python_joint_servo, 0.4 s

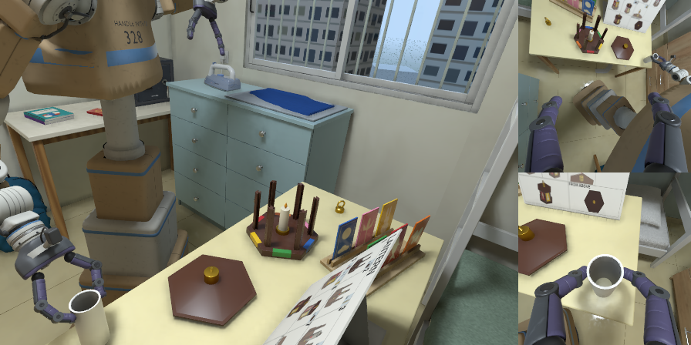R joints -43 -2 48 98 -29 -5 109, 142 -539 105, 69 -33 -64, -43 -90 0, 44, tips 0 -30 146, 0 31 146. L joints 107 36 -57 141 -80 24 -94, 263 100 521, 14 -47 -87, -55 -77 33, 126, tips 0 75 146, 0 -74 147. Torso joints 656. Base. Camera 437 -918 597, 2 89 -45, 100 2 7
right.servo_j([-0.757, -0.040, 0.835, 1.702, -0.499, -0.090, 1.895])
right.gripper.move(0.044)
right.move_thumb(0.000, -0.030, 0.146)
right.move_index(0.000, 0.031, 0.146)
left.servo_j([1.870, 0.633, -0.998, 2.461, -1.395, 0.415, -1.637])
left.gripper.move(0.126)
left.move_thumb(0.000, 0.075, 0.146)
left.move_index(0.000, -0.074, 0.147)
torso.move(0.656)
base.move(0.000, 0.000, 0.000)

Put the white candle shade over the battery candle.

right.servo_j([-0.856, -0.062, 0.894, 1.961, -0.568, -0.206, 2.053])
right.gripper.move(0.029)
right.move_thumb(0.000, -0.003, 0.136)
right.move_index(0.000, -0.009, 0.129)
